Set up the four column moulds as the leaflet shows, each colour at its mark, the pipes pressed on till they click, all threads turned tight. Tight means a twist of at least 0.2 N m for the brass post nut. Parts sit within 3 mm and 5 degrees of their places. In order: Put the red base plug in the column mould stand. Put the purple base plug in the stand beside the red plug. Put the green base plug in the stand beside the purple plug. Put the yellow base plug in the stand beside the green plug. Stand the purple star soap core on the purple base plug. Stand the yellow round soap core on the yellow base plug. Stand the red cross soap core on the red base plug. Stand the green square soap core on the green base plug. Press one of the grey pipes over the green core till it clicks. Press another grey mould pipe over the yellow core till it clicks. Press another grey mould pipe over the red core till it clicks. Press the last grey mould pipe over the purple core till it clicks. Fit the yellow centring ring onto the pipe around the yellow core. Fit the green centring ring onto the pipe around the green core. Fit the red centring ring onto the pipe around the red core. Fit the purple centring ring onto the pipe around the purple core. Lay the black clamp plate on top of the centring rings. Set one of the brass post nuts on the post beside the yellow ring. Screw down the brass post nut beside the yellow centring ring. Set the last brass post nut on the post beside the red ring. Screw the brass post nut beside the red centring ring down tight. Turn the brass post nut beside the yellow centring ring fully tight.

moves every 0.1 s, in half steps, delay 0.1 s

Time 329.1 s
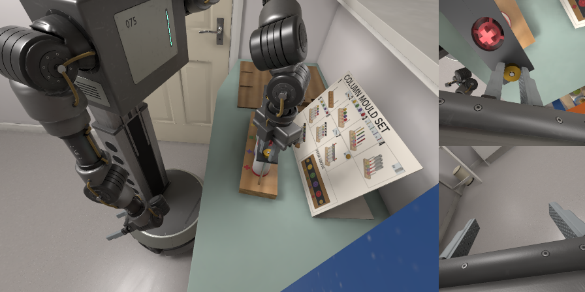C546 R393722343410537476491539592110e416640345 L535607348500600500549500413023e533516407

L501500501500530500500
L501500501500528500500e493486502
L501500501500528500500
L501500501500530500500
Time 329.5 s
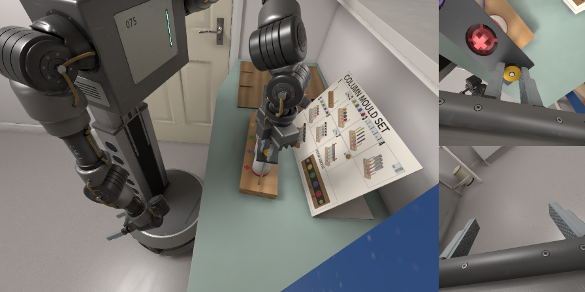C546 R393722343410537476491539592110e416640345 L535607348500600500532500405023e532514407

L501500501500530500500
L501500501500530500500
L501500501500530500500
L501500501500530500500
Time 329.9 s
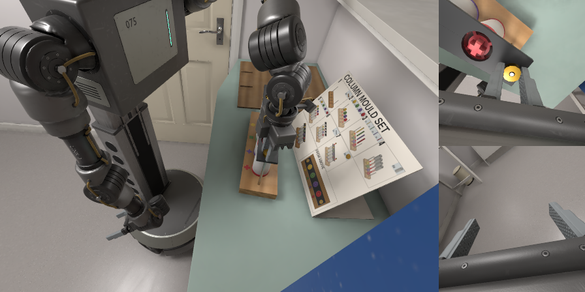C546 R393722343410537476491539592110e416640345 L535607348499600500513500401023e531512406

L501500501500530500500e500500500
L501500501499530499500
L501500501499530499500
L500500500500530500500
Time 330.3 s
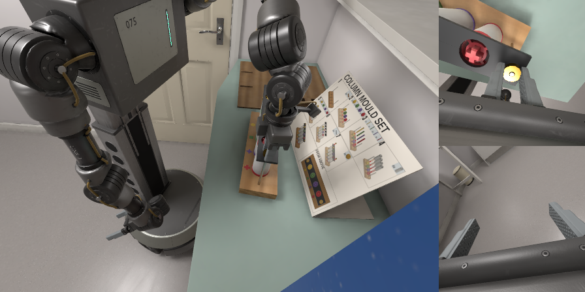C546 R393722343410537476491539592110e416640345 L535607348499600500493500400023e531512406

L500500500500530500500
L500500500500530500500e500502500
L500500500500492500500e501502501
hold
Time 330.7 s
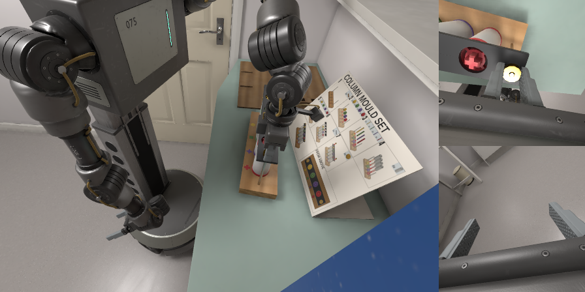C546 R393722343410537476491539592110e416640345 L535608348499600500484500401024e531512406

hold
hold
hold
L499500501500512500500
L499500501500526500500e504504501
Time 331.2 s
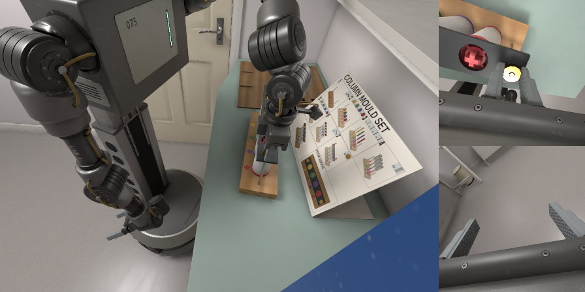C546 R393722343410537476491539592110e416640345 L535608348499600500487500401024e531512406

L499500501500534500500
L500500500500496500500e497498500
hold
hold
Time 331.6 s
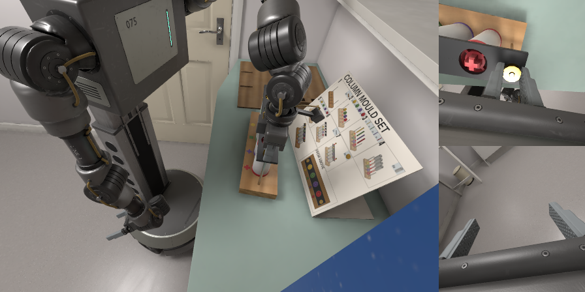C546 R393722343410537476491539592110e416640345 L535608348500600500483500401024e531512406

hold
hold
L500500500500500500510
L500500500500500500509
hold
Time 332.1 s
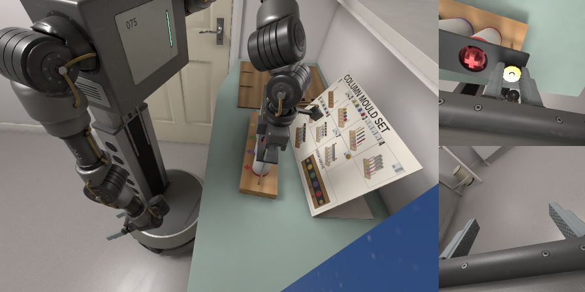C546 R393722343410537476491539592110e415640345 L535608348500600500484500401026e531512406

hold
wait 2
L500484500
L500466503500498500500
L502444516500490500500
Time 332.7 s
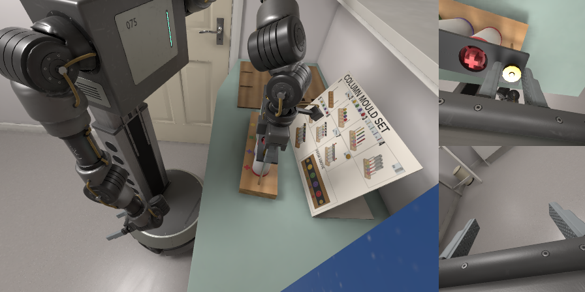C546 R393722343410537476491539592110e416640345 L536606348500600500484500401033e530510407

L501428534500482500500
L505416565500466500500
L507416592500454500503
L513430611500444500500e543444609
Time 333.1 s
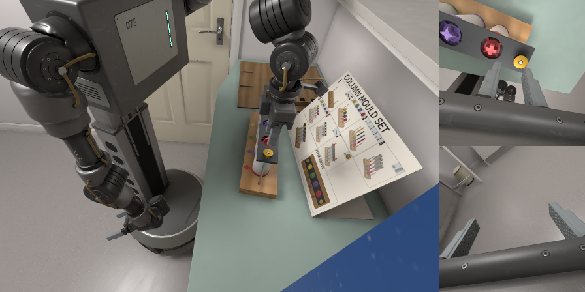C546 R393722343410537476491538592110e416640345 L536589359500600500506500400033e535499420

L519450620500440500500e544458613
L523474618501438501500e546478612
L526488615501438501500e544494611
L527500614501436501500e538504608
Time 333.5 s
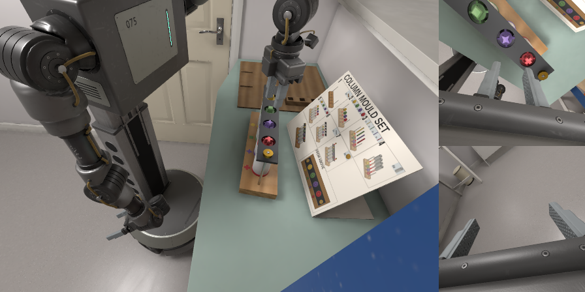C546 R393722343410537476491539592110e416640345 L540582380500600499542499409036e544493443

L529506612501436501500e534508607
L527514614501438501500e530514605
L529524615501438501500e527520608
L529538618501440501500
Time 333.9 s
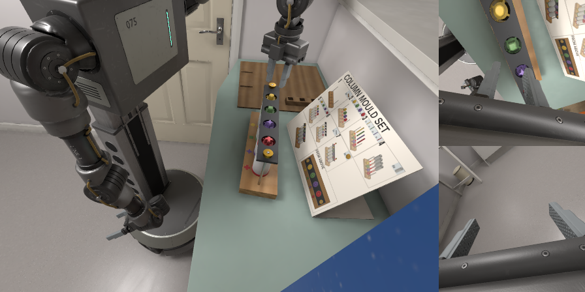C546 R393722343410537476491539592110e416640345 L546583403500600500577500437036e551496466

L529548618500442500500
L524556608501450499500
L520556590503460500500
L513548559501474501500
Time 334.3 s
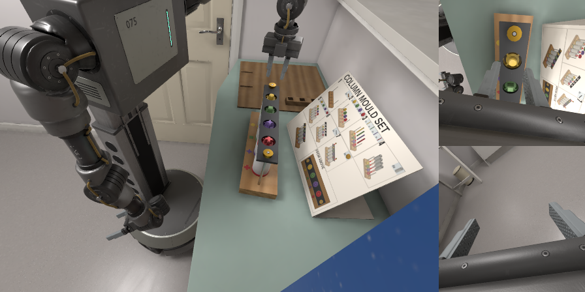C546 R393722343410537476491539592110e416640345 L552595428500600500596500473036e554505486

L507536531500486500500
L502518510e500506506
hold
hold
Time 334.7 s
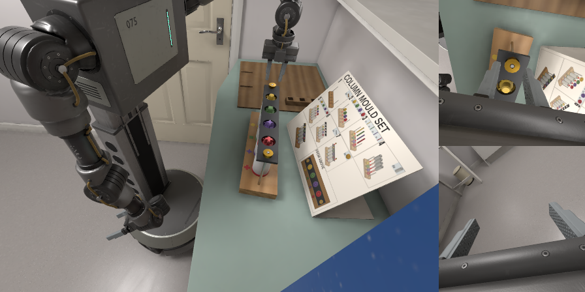C546 R393722343410537476491539592110e416640345 L553600432500600500598500480036e555508489

hold
hold
L501514499
L503528497
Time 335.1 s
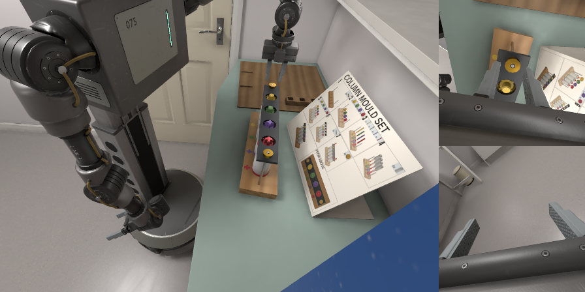C546 R393722343410537476491539592110e416640345 L553600432500600500598500479036e555508489

L501536499
L501534499500492500497
L500522500500456500500
L500508500500416500500
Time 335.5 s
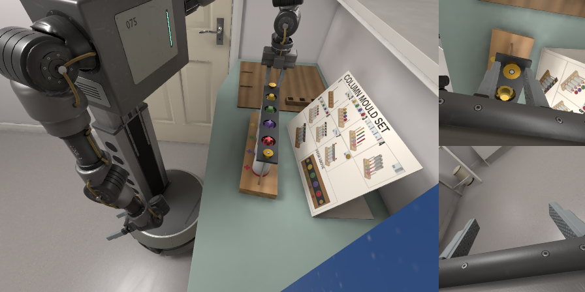C546 R393722343410537476491539592110e416640345 L553607432500600500600500491034e557513488

L500500500500394500500e500502497
L500500500500396500484
L499500499500432500500
L501500499500472500500
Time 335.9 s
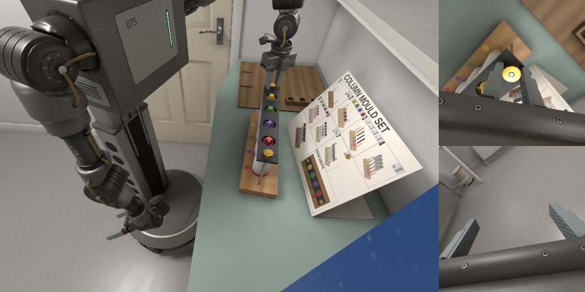C546 R393722343410537476491539592110e416640345 L553607432500600500586500550025e558514488

hold
hold
hold
L500500500500532500500
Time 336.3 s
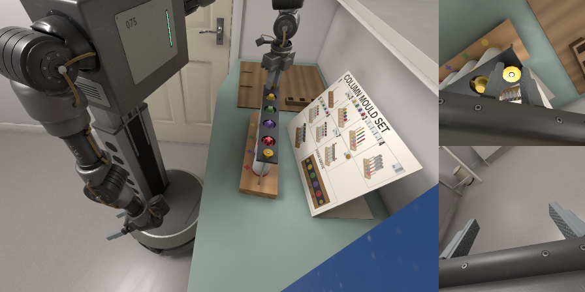C546 R393722343410537476491539592110e416640345 L553607432500600500584500555025e558514488

L500500500500566500500
L500500500500582500500e499494499
L500500500500584500500
L500500500500584500500
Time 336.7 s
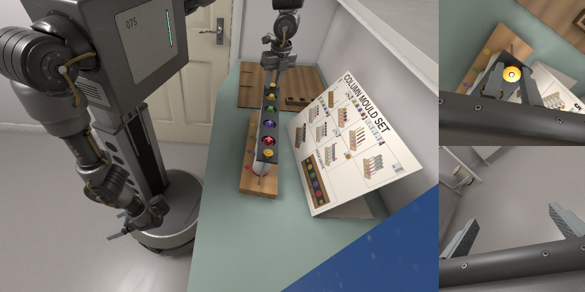C546 R393722343410537476491539592110e416640345 L553607432500600500600500507025e558513487

L500500500500584500500
L500500500500584500500e497494497
L500500500500580500500
L500500500500562500500
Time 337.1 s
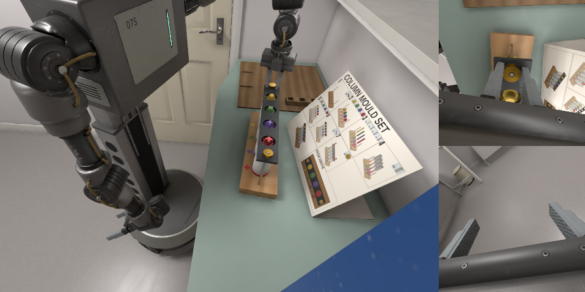C546 R393722343410537476491539592110e416640345 L553607432500600500588500452025e557513487

L500500500500544500500
L499500499500532500500
L499500499500530500500
L499500499500530500500
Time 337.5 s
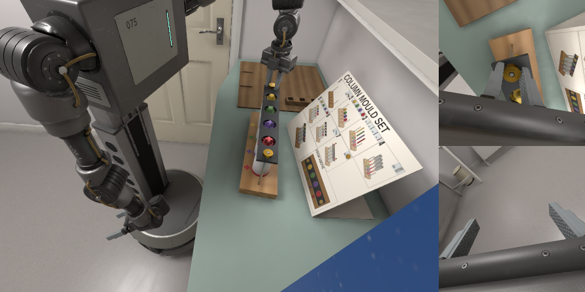C546 R393722343410537476491539592110e416640345 L553607432500600500572500431025e557513487

L499500499500528500500
L500500500500528500500e499494499
L500500500500528500500
L500500500500530500500
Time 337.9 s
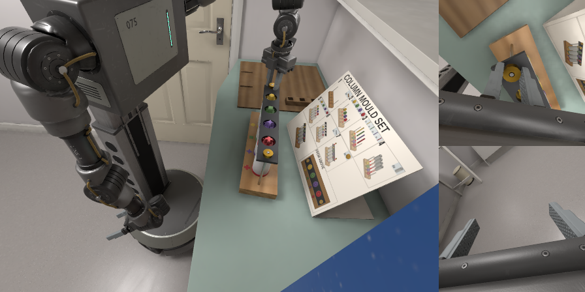C546 R393722343410537476491539592110e416640345 L553607432500600500556500417025e557512487

L500500500500530500500
L500500500500530500500
L500500500500532500500
L500500500500550500500
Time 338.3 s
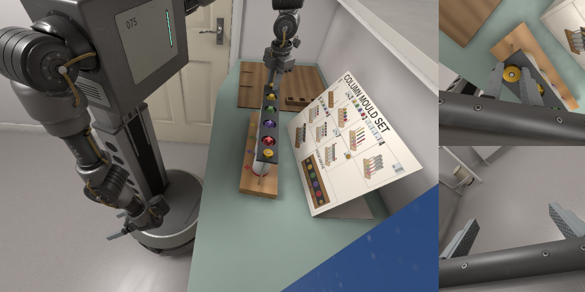C546 R393722343410537476491539592110e416640345 L553607432500600500540500408025e557512487

L500500500500570500500e499494499
L500500500500582500500
L500500500500586500500
L500500500500586500500
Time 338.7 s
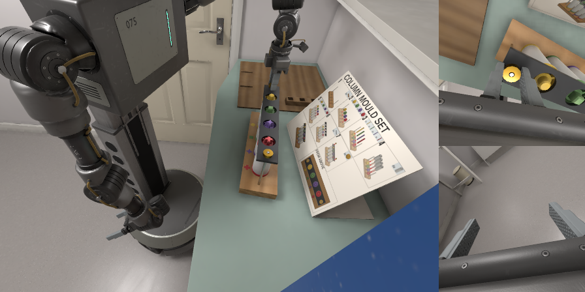C546 R393722343410537476491539592110e416640345 L553607432500600500488500401025e557512487

L499500501500586500500e497494497
L499500501500584500500
L499500501501580501500
L499500501501564501500
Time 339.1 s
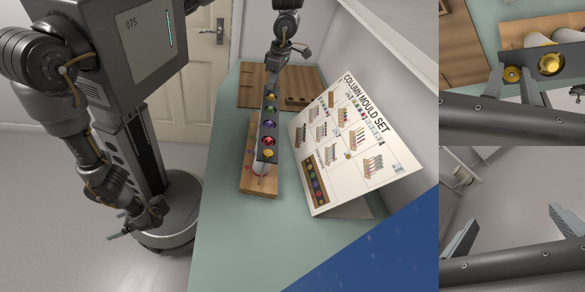C546 R393722343410537476491539592110e416640345 L553607432500600500436500423025e557511487

L499500501500544500500
L499500501500532500500
L499500501500530500500
L499498501500530500500
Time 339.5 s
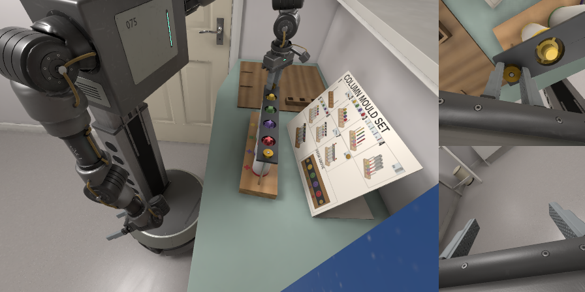C546 R393722343410537476491539592110e416640345 L553607432500600500419500442025e557511487

L499498501500530500500e497492497
L499498501500530500500
L499500501500530500500
L500500500500498500500
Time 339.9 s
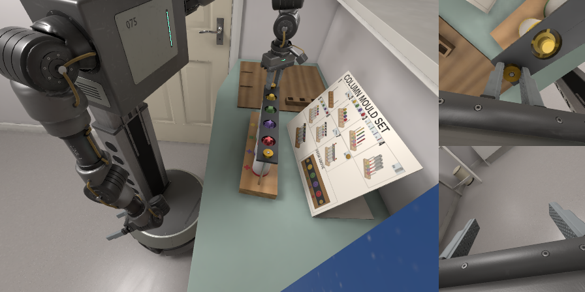C546 R393722343410537476491539592110e416640345 L553607432500600500409500459025e557510487

hold
hold
hold
hold
L500500500500510500500
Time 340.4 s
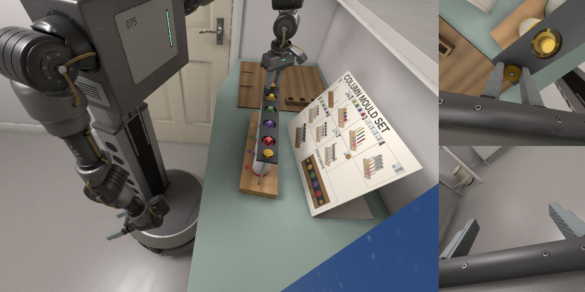C546 R393722343410537476491539592110e416640345 L553607432500600500411500454025e557510487

L500500500500524500500
L500500500500534500500
L500500500500534500500
L500500500500526500500
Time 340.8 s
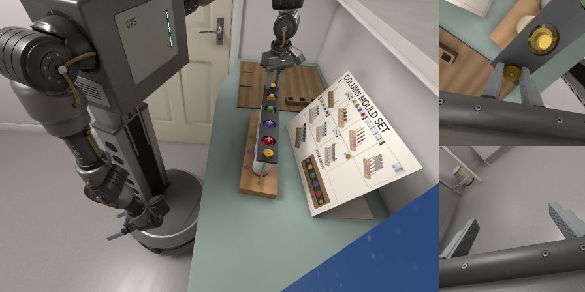C546 R393722343410537476491539592110e416640345 L553607432500600500404500472025e557511487

L500500500500518500500
L500500500500512500500
L500500500500510500490
L500500500500510500500
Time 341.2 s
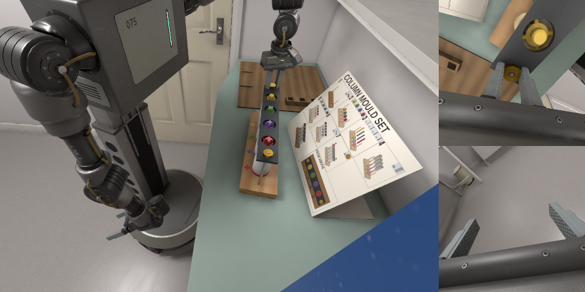C546 R393722343410537476491539592110e416640345 L553607432500600500402500483024e557511487

L500500500500512500500
L500500500500518500500e497492497
L500500500500528500500
L500500500500534500500
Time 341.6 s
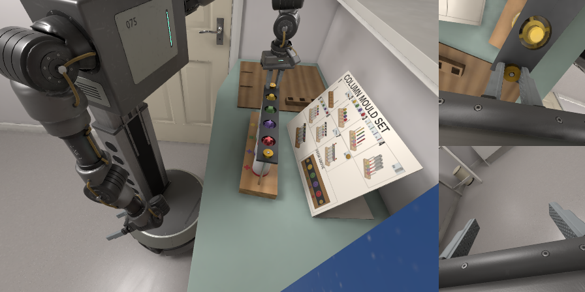C546 R393722343410537476491539592110e416640345 L553607432500600500400500495024e556510486

L500500500500534500500
L500500500500500500500
hold
L500500500500492500500
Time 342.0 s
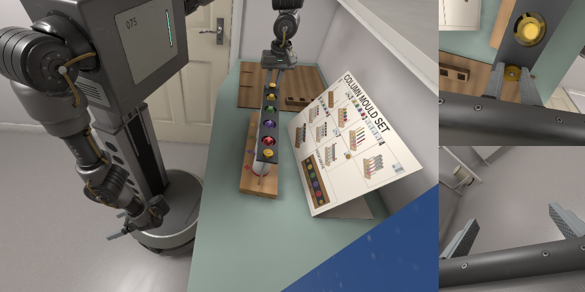C546 R393722343410537476491539592110e416640345 L553607432500600500400500501024e556510486

hold
hold
L500500500500500500510
L500500500500500500509
hold
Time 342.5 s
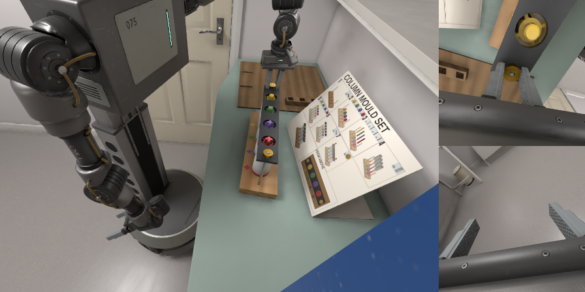C546 R393722343410537476491539592110e416640345 L553607432500600500400500500024e557510486

hold
hold
hold
L500486500
L500470500
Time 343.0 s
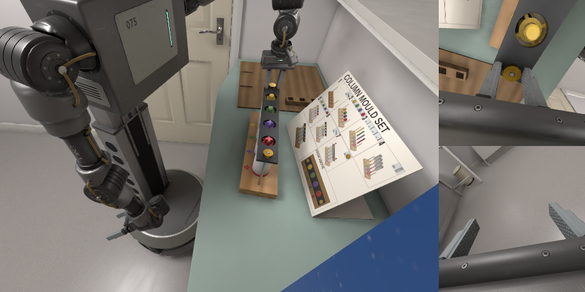C546 R393722343410537476491539592110e416640345 L553607432500600500400500500033e556510487

L502446504
L503428514500500500521
L507414539e461450556
L510412568500500500540e450454579
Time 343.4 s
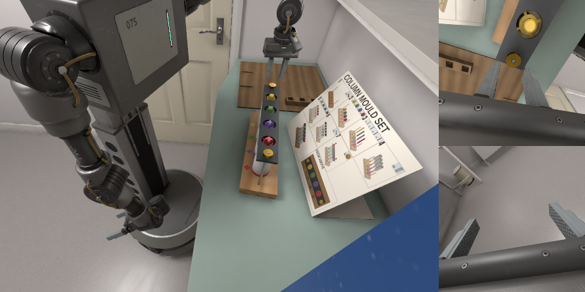C546 R393722343410537476491538592110e416640345 L554593435500600500400500500050e551502493

L510430597500500500529
L505458614500500500525
L491496621
L478526617
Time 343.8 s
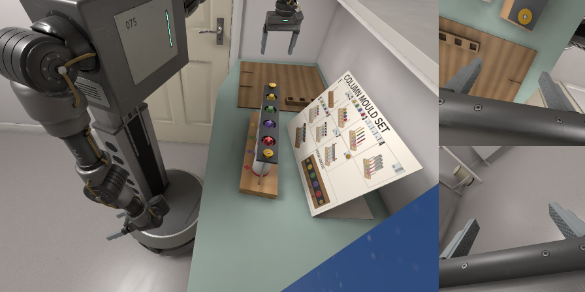C546 R393722343410537476491539592110e416640345 L554583457500600499400500500090e541502516

L472544600e464554590
L471550580
L479544552
L488534527
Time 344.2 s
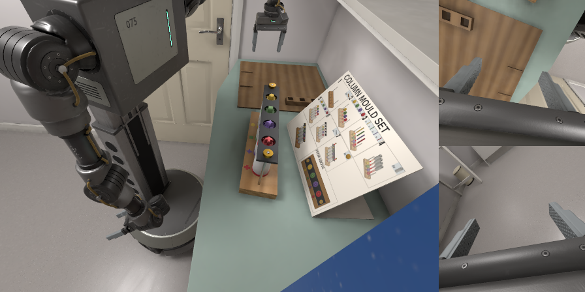C546 R393722343410537476491539592110e416640345 L549593474500600499400500500090e535513532

L496518510
hold
hold
hold
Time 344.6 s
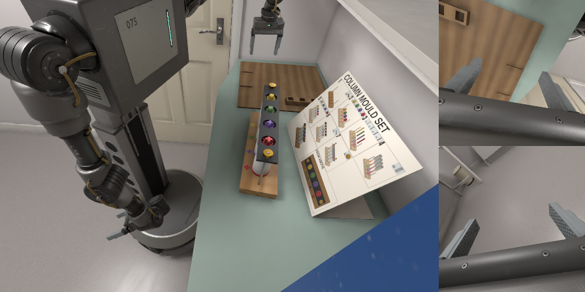C546 R393722343410537476491539592110e416640345 L549595475500600500400500500090e535515533

hold
hold
hold
hold
